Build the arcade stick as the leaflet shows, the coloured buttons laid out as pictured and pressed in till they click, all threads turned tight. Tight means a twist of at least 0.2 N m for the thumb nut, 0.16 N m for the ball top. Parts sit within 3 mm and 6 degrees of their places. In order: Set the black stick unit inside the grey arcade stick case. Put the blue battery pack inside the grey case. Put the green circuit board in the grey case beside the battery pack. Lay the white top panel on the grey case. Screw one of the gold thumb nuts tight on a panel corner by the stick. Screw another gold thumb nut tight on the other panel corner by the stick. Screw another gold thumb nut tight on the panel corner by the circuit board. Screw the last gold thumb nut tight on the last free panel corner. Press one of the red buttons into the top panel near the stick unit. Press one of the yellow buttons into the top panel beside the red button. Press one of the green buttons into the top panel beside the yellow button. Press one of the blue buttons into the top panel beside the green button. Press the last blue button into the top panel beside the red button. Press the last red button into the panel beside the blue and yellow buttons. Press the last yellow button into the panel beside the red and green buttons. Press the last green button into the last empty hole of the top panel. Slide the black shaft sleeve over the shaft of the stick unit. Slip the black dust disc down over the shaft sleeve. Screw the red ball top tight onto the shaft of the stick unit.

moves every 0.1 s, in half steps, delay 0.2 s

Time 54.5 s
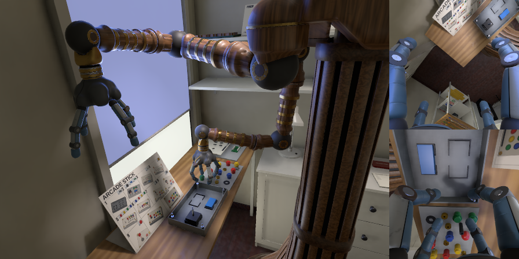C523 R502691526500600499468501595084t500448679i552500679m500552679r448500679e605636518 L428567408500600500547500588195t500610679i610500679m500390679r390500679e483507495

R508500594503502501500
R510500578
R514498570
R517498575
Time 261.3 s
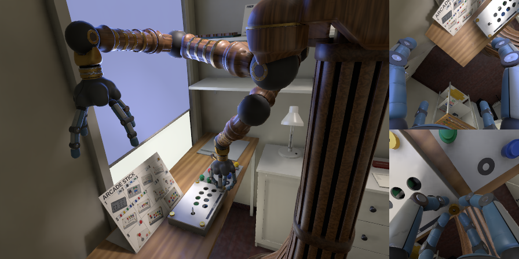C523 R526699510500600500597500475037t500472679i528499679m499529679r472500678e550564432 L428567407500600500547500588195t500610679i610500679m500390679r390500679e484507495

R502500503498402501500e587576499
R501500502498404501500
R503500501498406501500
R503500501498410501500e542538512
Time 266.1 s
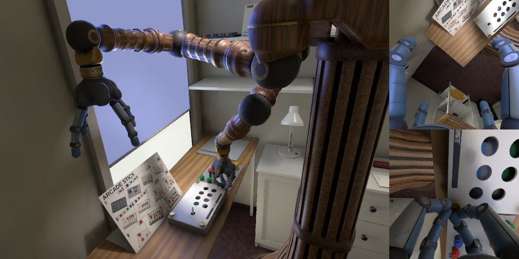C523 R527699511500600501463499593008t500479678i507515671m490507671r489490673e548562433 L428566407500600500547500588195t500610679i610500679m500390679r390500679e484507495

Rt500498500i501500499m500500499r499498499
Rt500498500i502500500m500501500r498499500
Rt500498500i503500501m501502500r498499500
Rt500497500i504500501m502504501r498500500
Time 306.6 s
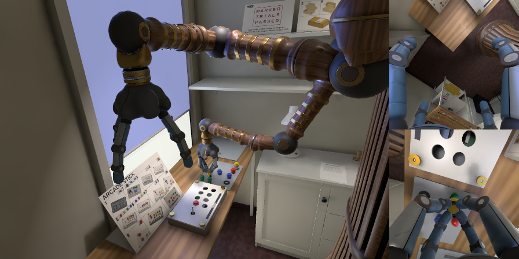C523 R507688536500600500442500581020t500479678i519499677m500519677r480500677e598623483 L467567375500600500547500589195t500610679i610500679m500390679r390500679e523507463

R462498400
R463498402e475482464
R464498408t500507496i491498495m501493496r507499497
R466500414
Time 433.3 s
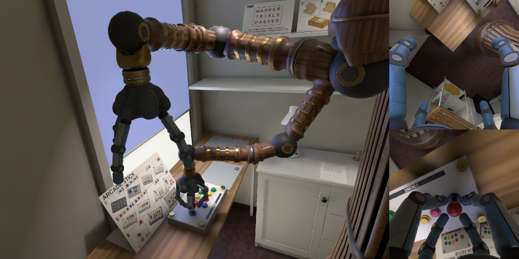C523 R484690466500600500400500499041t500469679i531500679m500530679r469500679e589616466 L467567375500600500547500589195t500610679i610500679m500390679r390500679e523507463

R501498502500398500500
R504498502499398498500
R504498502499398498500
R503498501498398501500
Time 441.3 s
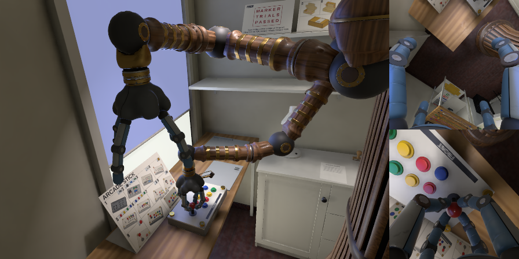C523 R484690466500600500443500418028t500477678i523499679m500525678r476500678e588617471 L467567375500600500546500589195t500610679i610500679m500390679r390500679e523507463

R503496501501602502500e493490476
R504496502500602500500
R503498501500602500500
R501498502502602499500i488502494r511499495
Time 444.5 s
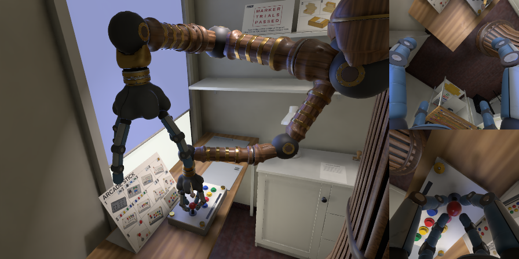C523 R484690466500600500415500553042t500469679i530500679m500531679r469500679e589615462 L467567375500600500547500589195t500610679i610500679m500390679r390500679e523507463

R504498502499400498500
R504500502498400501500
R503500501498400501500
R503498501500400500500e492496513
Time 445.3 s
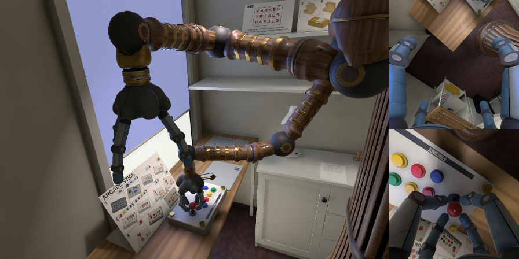C523 R484690466500600500444500417042t500469679i530500679m500531679r469500679e588616470 L467567375500600500547500589195t500610679i610500679m500390679r390500679e523507463

R504498502498400501500t500501500i499500500r501500500
R503498501497416499500t500505500i495500500m500496500r505500500
R503500501500442500500
R503498501500468500500t500505500i494500500m500496500r505500500
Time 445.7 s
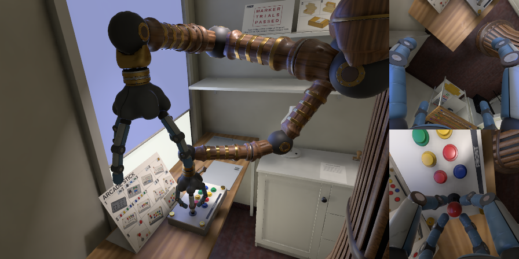C523 R483690466500600500516500401042t500469679i530500679m500531679r469500679e588617475 L467567375500600500547500589195t500610679i610500679m500390679r390500679e523507463

Rt500505500i494500500m500495500r506500500
Rt500505500i494500500r506500500
Rt500501500i499500499m500498500r501500499
Rt500503498i493500496m500496497r506500496
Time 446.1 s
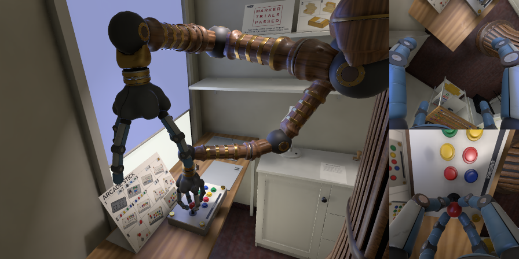C523 R483690466501600500544500410031t500475679i525500680m500526679r474500680e588617477 L467567375500600500547500589195t500610679i610500679m500390679r390500679e523507463

R504500502500514500500t500507496i487500493m500490494r512500493
R503500501500538500500t500511494i482500491m500484492r518500491
R503498501500564500500t500512494i481501490m500483492r519499491e495496482
R503498501501586502500t500511494
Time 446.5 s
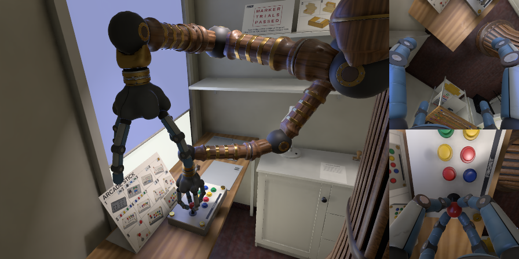C523 R484690466501600500536500407028t500477679i524499679m500525678r476501679e588617477 L467567375500600500546500589195t500610679i610500679m500390679r390500679e523507463

R504498499501598502500
R504498502500602500500
R504498502500602500500r518499490
R503498501500600500500
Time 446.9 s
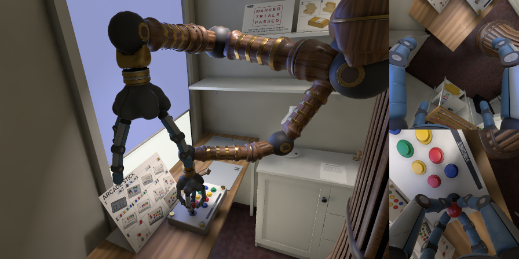C523 R484690466500600500471500404027t500477678i523500679m500524678r476501679e588617473 L467567375500600500546500589195t500610679i610500679m500390679r390500679e523507463

R503498501500600500500
R503498501500602500500e492490477
R504496502500602500500
R503496501500602500500
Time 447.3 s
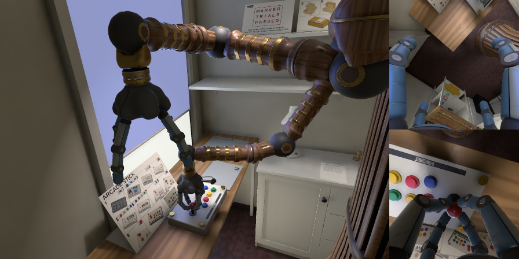C523 R484690466500600500413500452027t500477678i523500679m500525678r477501679e589617469 L467567375500600500547500589195t500610679i610500679m500390679r390500679e523507463

R501498502500602500500
R501498502502600499500
R504498502502588499500
R504498502501570502500
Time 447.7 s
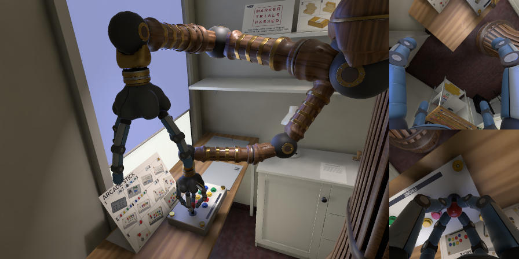C523 R483690466500600499404500527027t500477678i523499679m500524678r477501679e589616465 L467567375500600500547500589195t500610679i610500679m500390679r390500679e523507463

R504498502501544502500
Ri481502490m497484491r517498491
R504498502500504500500
hold
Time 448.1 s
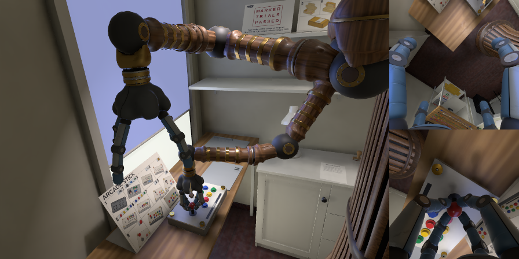C523 R484690466500600500425500566027t500477678i524498679m502524678r477502679e589615462 L467567375500600500546500589195t500610679i610500679m500390679r390500679e523507463

hold
R504498502502516499500i481504490m496484492r517496491e489490491
R503498501502540499500
R503498501500540500500
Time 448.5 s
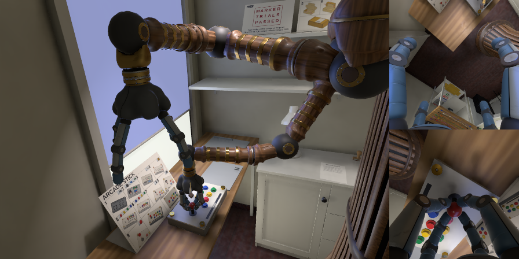C523 R484690466500600500426500567027t500477678i524498679m501524678r477501679e589615462 L467567375500600500547500589195t500610679i610500679m500390679r390500679e523507463

R504498502500520500500
hold
hold
Rt500508496i486504493m496489494r512497494
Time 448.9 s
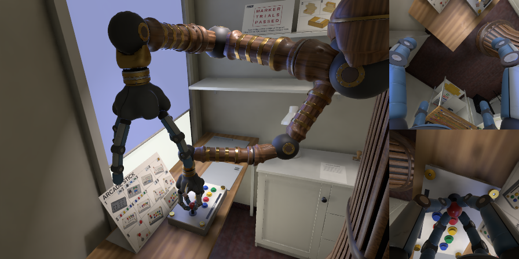C523 R483690466500600499441500581027t500477678i524498679m502524678r477501679e588614460 L467567375500600500546500589195t500610679i610500679m500390679r390500679e523507463

Rt500502499i496501498m499497498r504499498
Rt500499500i501500500m500501500r499500500
Rt500499500i501500500m500501500r499500500
Rt500498500i501500500m499502500r498500500
R503498501t500498500i502501500m499502500r497500500
Rt500495500i506501499m499505500r494500500
Rt500495500i506502499r495499500
Ri504502499r496499500
Ri501501500m499501501r498499500
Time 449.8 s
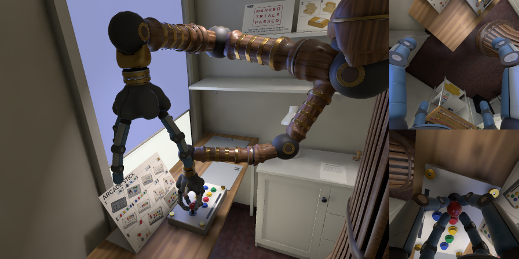C523 R484690466500600500442500581036t500473679i528498679m501528678r473502679e588614460 L467567375500600500547500589195t500610679i610500679m500390679r390500679e523507463

R503492501t500497500i502501500m499503501r496499500
R503476501t500491500i508500500m499509500r491499500
R504456502t500492500
R504444507m500506500
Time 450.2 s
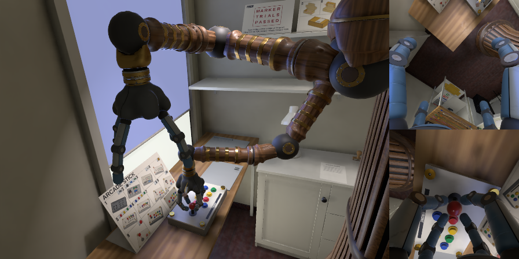C523 R484689466500600500442500581043t500468679i532500679m500531679r468500679e588614460 L467567375500600500547500589195t500610679i610500679m500390679r390500679e523507463

R506442515
R512446535t500494500i506500500m500507500r493500500
R517450556t500488500i512500500m500512500r488500500
R521458573t500486500i514500500m500514500r486500500
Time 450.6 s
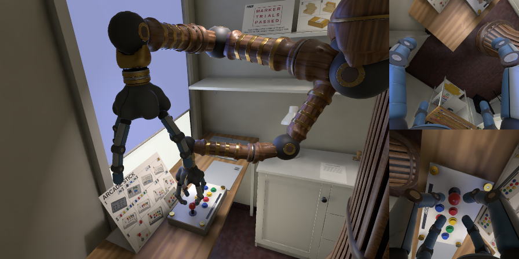C523 R484679468500600500441500581059t500460679i540500679m500539679r461500679e589614459 L467567375500600500546500589195t500610679i610500679m500390679r390500679e523507463

R521464580
R522466582
R522466582e490498521
R521466580e487496521
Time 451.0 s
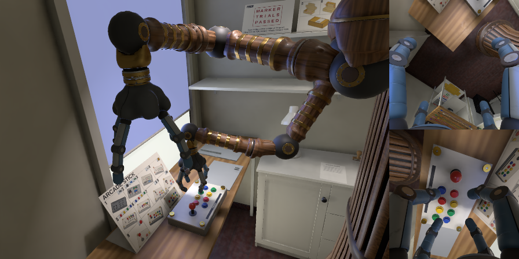C523 R488669482500600499441500581086t500446679i553500679m500553679r447500679e590616464 L467567375500600500547500589195t500610679i610500679m500390679r390500679e523507463

R519468574e487494523
R517474561
R515482543
R508490523
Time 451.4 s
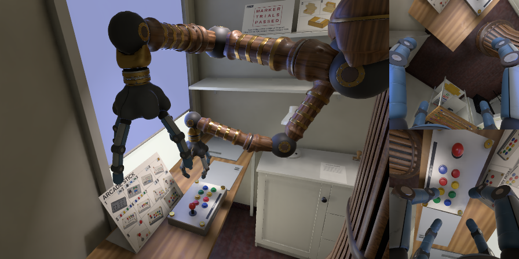C523 R492662499500600499441500581089t500445679i554500679m500554679r445500679e589617469 L467567375500600500547500589195t500610679i610500679m500390679r390500679e523507463

hold
hold
hold
R503498501
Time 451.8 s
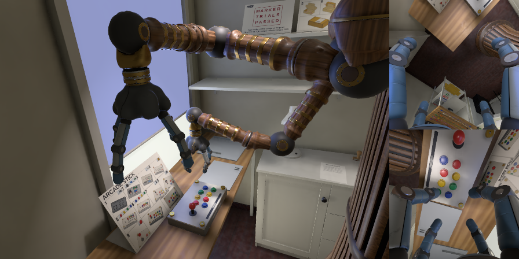C523 R493660505500600499442500581089t500445679i554500679m500554679r445500679e588617471 L467567375500600500546500589195t500610679i610500679m500390679r390500679e523507462

hold
hold
hold
hold
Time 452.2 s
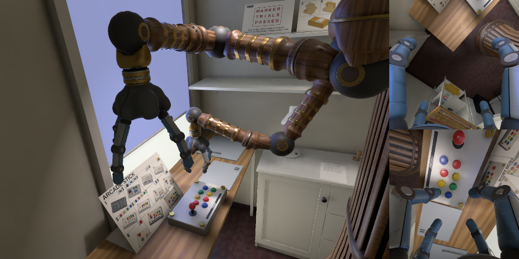C523 R493660505500600500442500581089t500445679i554500679m500554679r445500679e588617471 L467567375500600500546500589195t500610679i610500679m500390679r390500679e523507463

hold
hold
hold
hold
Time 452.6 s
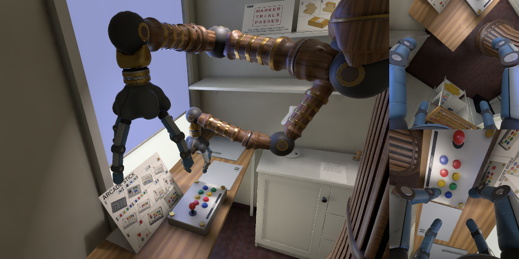C523 R493660505500600500442500581089t500445679i554500679m500554679r445500679e588617471 L467567375500600500547500589195t500610679i610500679m500390679r390500679e523507463

hold
hold
hold
hold
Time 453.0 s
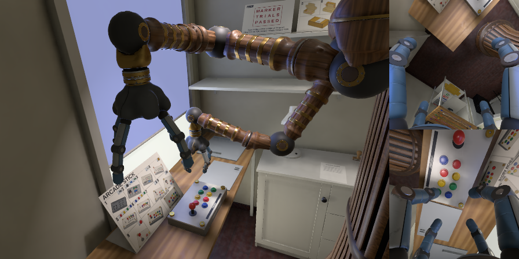C523 R493660505500600500442500581089t500445679i554500679m500554679r445500679e588617471 L467567375500600500547500589195t500610679i610500679m500390679r390500679e523507463

done
